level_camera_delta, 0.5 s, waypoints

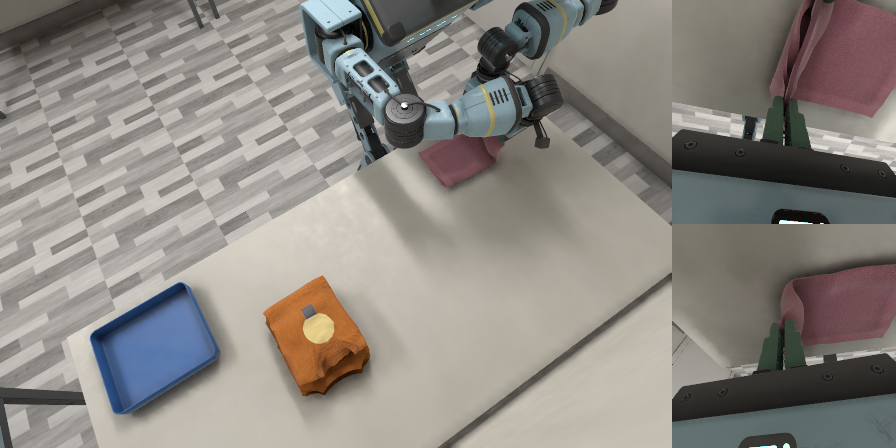R 403 900 676, -6 98 21, -85 6 -53, 5. L 348 901 773, 3 100 -6, -85 0 -53, 4. Base. Camera 999, -6 90 43, 100 7 0

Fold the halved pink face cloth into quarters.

R472499481510500486498 L472500482504501494496 B500500500
